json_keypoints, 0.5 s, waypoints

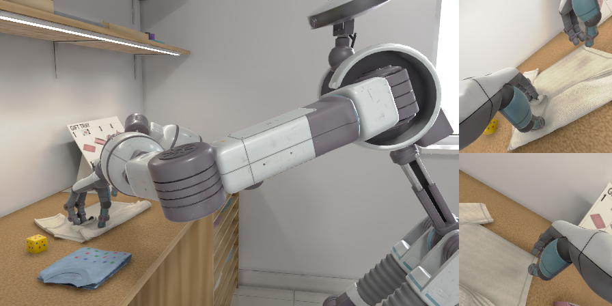R 909 -153 49, -2 0 -100, 98 -19 -2, 24, tips 21 36 154, 30 80 155, 6 80 155. L 854 84 26, 6 -2 -100, -98 20 -6, 52, tips 21 -22 153, 30 -93 155, 6 -95 154. Base. Camera 281 1144 428, 15 -97 -17, -99 -15 0
{"right": {"points": [911.2, -152.7, 169.5, 887.6, -148.4, 49.8, 930.8, -156.8, 49.1], "thumb": [21.4, 35.6, 153.6], "index": [29.8, 79.9, 154.5], "middle": [5.9, 80.2, 154.6]}, "left": {"points": [846.7, 86.0, 145.3, 819.0, 91.3, 23.3, 889.1, 76.8, 27.8], "thumb": [21.2, -21.7, 153.4], "index": [29.8, -92.7, 154.7], "middle": [5.9, -95.1, 154.2]}, "base": [0.0, 0.0, 0.000]}

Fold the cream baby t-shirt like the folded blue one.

{"right": {"points": [911.3, -152.6, 169.5, 887.7, -148.4, 49.9, 930.8, -156.8, 49.1], "thumb": [21.5, 35.3, 153.6], "index": [29.7, 80.2, 154.6], "middle": [5.9, 79.9, 155.0]}, "left": {"points": [845.7, 86.6, 144.3, 809.8, 93.6, 21.7, 896.7, 75.6, 27.4], "thumb": [21.6, -15.7, 153.0], "index": [29.9, -96.3, 154.7], "middle": [5.9, -105.1, 154.2]}, "base": [0.0, -0.1, 0.000]}
